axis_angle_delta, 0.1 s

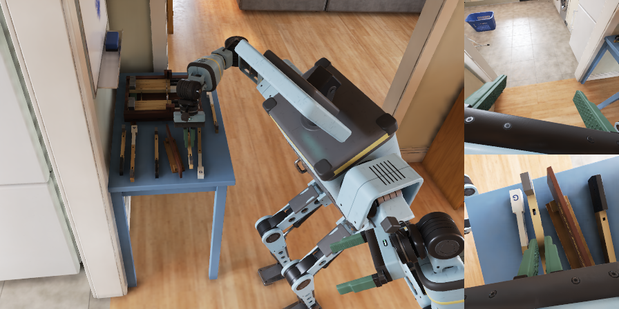R 399 -352 70, 11 34 -93, 96 -29 1, 11. L 345 413 352, 76 -31 -57, -51 -83 -23, 110. Base. Camera 802 710 1095, -35 -64 -68, -91 42 8

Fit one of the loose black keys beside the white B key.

right position: 0.1 -2.9 3.7; rotation: 0.00 0.00 -1.00 6.1; gripper: 0.0
left position: 0.0 0.0 0.0
base: 0.0 0.0 0.0
